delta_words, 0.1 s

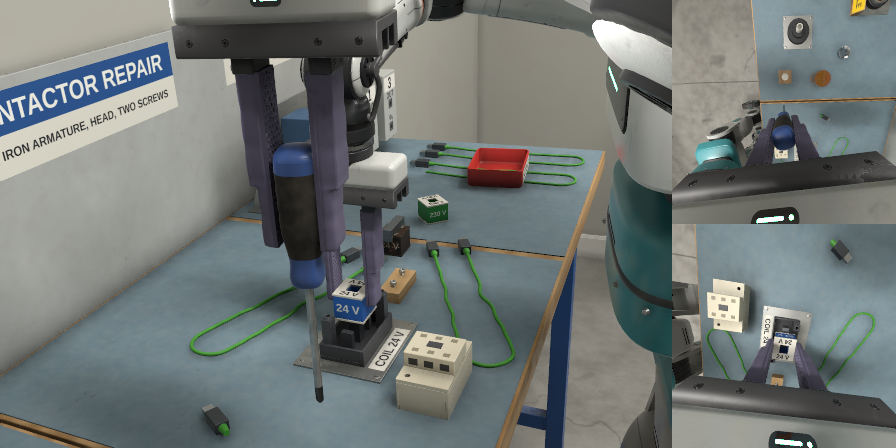R -9 402 731, 0 100 0, -91 0 42, 37. L -36 191 441, -1 100 0, -95 -1 31, 29. Base. Camera 478, -3 40 92, 100 7 0

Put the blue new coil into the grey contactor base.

R down 2 tipaway 0 close 37 L right 0 close 29 B500500500
